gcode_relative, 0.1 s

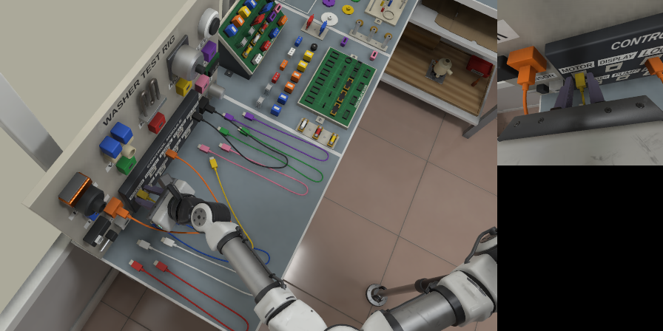R 881 353 140, 79 22 -57, 27 -96 0, 26. Camera 544 465 1095, 21 -34 -92, -72 -69 9

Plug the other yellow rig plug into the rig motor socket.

G91 G1 X-3.3 Y-1.0 Z3.1
